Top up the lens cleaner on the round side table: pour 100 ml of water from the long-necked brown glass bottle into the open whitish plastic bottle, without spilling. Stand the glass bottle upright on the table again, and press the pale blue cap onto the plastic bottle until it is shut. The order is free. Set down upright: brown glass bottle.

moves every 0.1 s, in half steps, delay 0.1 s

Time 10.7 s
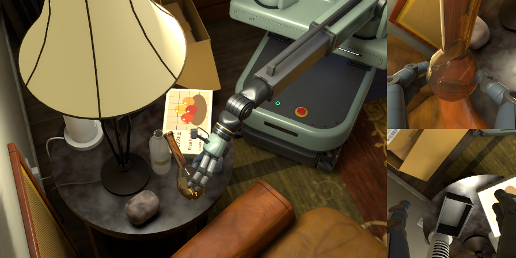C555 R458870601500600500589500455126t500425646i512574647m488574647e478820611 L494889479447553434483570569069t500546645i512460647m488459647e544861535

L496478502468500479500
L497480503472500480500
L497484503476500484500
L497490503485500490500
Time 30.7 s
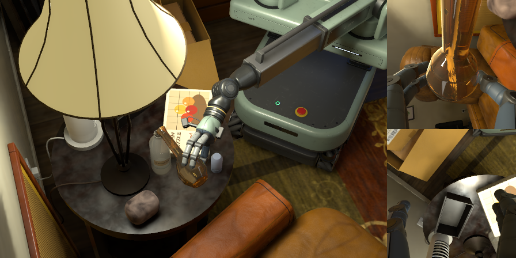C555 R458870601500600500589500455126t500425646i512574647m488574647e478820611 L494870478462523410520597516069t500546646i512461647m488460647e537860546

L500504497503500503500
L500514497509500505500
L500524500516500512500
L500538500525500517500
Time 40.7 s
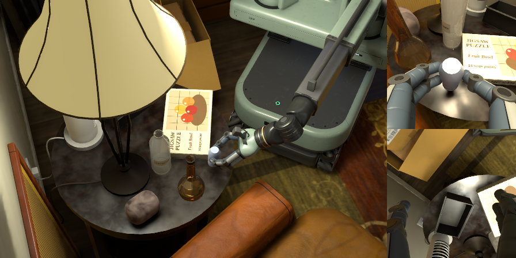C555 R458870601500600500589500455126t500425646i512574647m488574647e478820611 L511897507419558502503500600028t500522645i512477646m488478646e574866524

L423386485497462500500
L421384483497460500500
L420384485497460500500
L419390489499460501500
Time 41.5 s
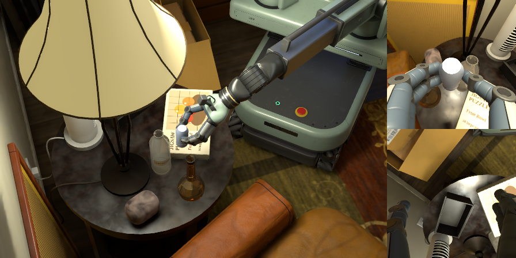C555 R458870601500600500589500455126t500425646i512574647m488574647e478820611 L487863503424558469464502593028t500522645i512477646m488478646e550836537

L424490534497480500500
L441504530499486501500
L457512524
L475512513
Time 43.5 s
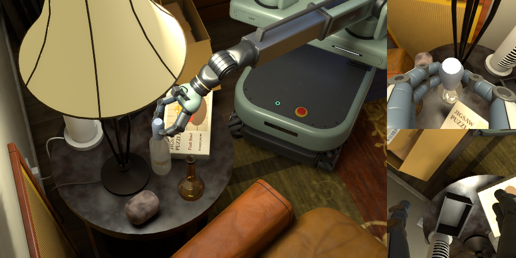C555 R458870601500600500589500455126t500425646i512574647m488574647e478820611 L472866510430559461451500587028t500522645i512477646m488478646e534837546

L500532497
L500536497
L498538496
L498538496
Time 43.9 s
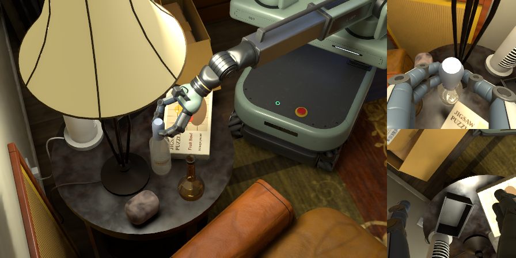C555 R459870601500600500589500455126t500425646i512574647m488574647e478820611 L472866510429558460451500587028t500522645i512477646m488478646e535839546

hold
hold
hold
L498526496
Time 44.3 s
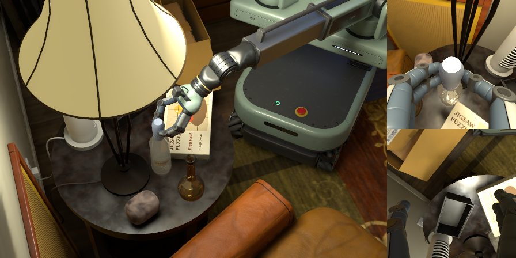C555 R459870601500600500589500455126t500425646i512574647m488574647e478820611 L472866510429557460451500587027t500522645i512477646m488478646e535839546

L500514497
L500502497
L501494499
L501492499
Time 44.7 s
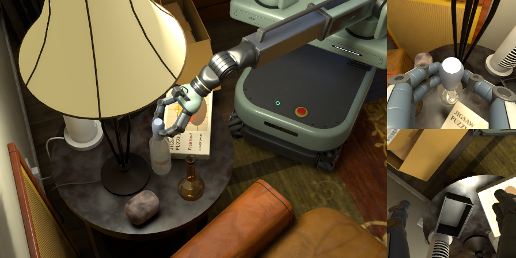C555 R458870601500600500589500455126t500425646i512574647m488574647e478820611 L472866510429558460451500587028t500522645i512477646m488478646e534838546

hold
hold
hold
hold
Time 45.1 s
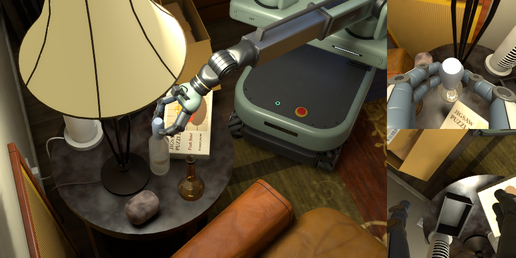C555 R458870601500600500589500455126t500425646i512574647m488574647e478820611 L472865510430559461451500587028t500523645i512477646m488478646e534837546

hold
hold
L501506496
L501508496
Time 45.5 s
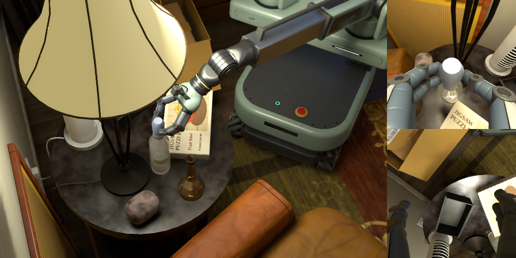C555 R458870601500600500589500455126t500425646i512574647m488574647e478820611 L472865510430559461451500587028t500523645i512477646m488478646e534836546

L500512497
L501510499t500481492i500515495m500515495
L501508499t500493498i500505499m500505499
Lt500501500i500499500m500499500
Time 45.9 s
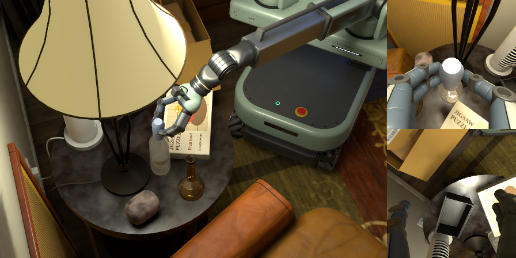C555 R458870601500600500589500455126t500425646i512574647m488574647e478820611 L472866510430559461451500587028t500523645i512477646m488478646e534837546

Lt500503500i500497500m500497500
Lt500505500i500495500m500495500
Lt500517500i500483500m500482500
Lt500521500i500480500m500479500
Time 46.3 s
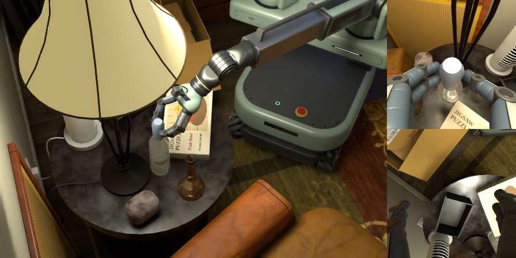C555 R458870601500600500589500455126t500425646i512574647m488574647e478820611 L472866510430559461451500587035t500526645i512474647m488475646e534837546

Lt500516500
hold
hold
Li500499500
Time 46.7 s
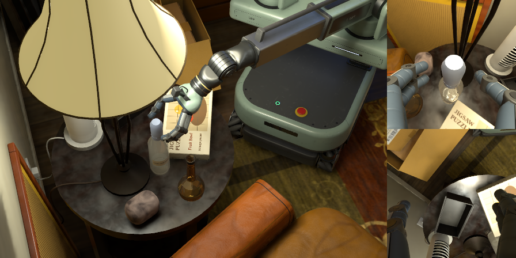C555 R458870601500600500589500455126t500425646i512574647m488574647e478820611 L472866510430559461451500587073t500546645i512456647m488456647e534837546

hold
hold
L501502499
L503498500
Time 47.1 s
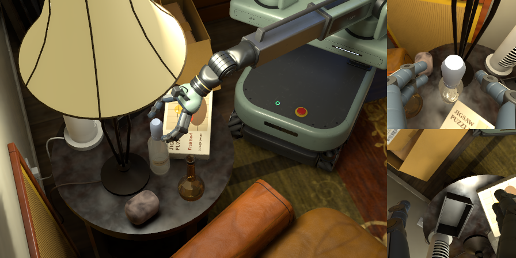C555 R458870601500600500589500455126t500425646i512574647m488574647e478820611 L472866510430559461451500587075t500546645i512455647m488455646e534837546

L510488504
L517478507
L531466514
L545460521
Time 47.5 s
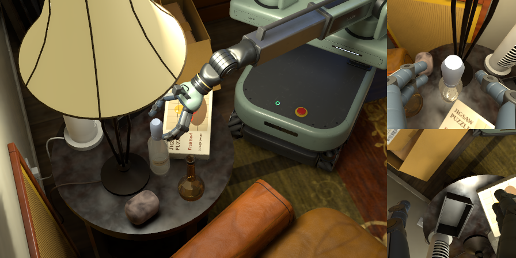C555 R458870601500600500589500455126t500425646i512574647m488574647e478820611 L473864511430559461451500587075t500546645i512455647m488455646e535836547

L567458533
L586460545
L595466550
L592472547
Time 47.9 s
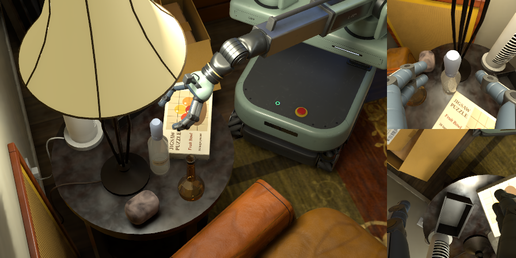C555 R458870601500600500589500455126t500425646i512574647m488574647e478820611 L481857515430559461451500587075t500546645i512455647m488455646e544831552

L567484533
hold
L516500506
hold
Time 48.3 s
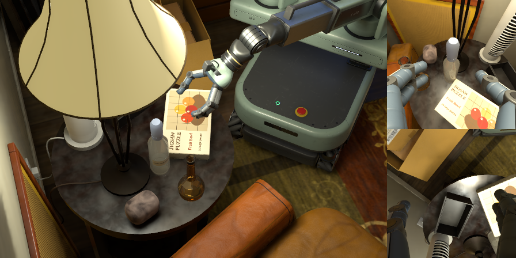C555 R458870601500600500589500455126t500425646i512574647m488574647e478820611 L493854522430559461451500587075t500546645i512455647m488455646e555828558

hold
hold
hold
hold
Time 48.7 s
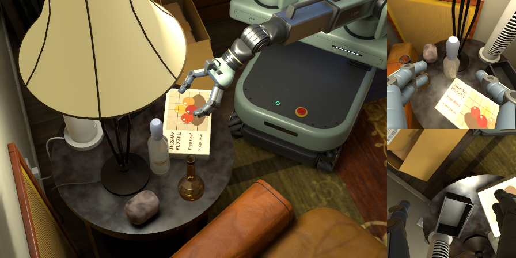C555 R458870601500600500589500455126t500425646i512574647m488574647e478820611 L494853522430559461451500587075t500546645i512455647m488455646e555828558

hold
hold
hold
hold
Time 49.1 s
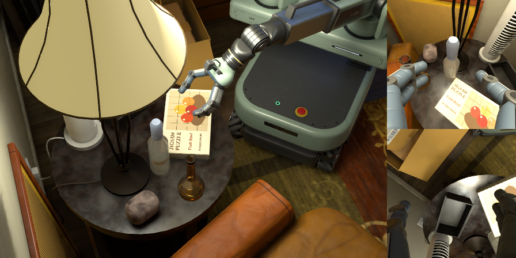C555 R458870601500600500589500455126t500425646i512574647m488574647e478820611 L494853522430559461451500587075t500546645i512455647m488455646e555828558

hold
hold
hold
hold
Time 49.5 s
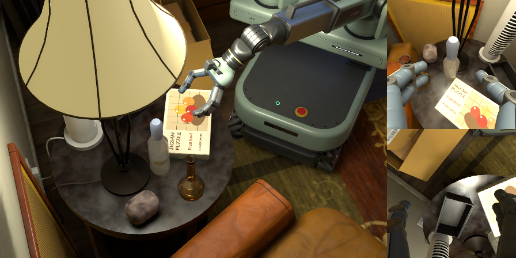C555 R458870601500600500589500455126t500425646i512574647m488574647e478820611 L494853522430559461451500587075t500546645i512455647m488455646e555828558

hold
hold
hold
hold
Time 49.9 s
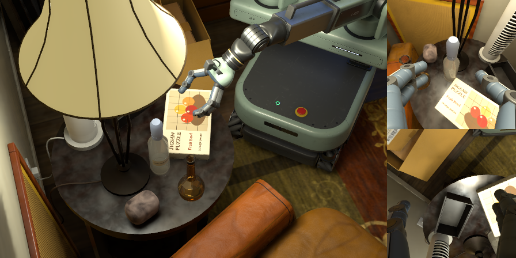C555 R458870601500600500589500455126t500425646i512574647m488574647e478820611 L494853522430559461451500587075t500546645i512455647m488455646e555828558

done
